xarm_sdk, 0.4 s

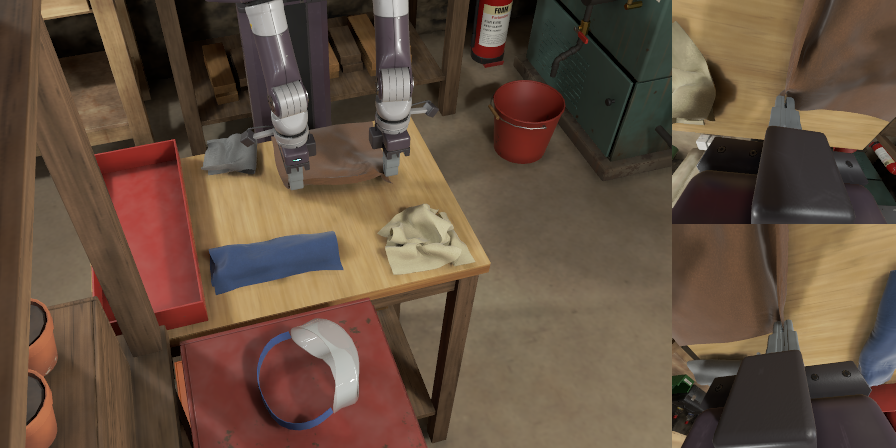R 526 -101 838, -1 0 -100, 100 1 -1, 2. L 546 105 844, -1 0 -100, -100 0 1, 1. Base. Camera 1597 -250 1874, -66 14 -74, 24 97 -3
right.set_servo_cartesian([526.0, -100.8, 838.2, -179.2, 0.0, 90.4])
right.set_gripper_position(23)
left.set_servo_cartesian([546.2, 104.5, 843.5, 179.3, 0.0, -90.1])
left.set_gripper_position(14)
base.move(0.0, 0.0, 0.0)

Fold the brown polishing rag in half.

right.set_servo_cartesian([531.7, -101.7, 820.9, -179.6, -0.1, 90.4])
right.set_gripper_position(11)
left.set_servo_cartesian([556.9, 105.5, 825.0, 179.7, 0.3, -90.1])
left.set_gripper_position(149)
base.move(0.1, -0.1, 0.0)
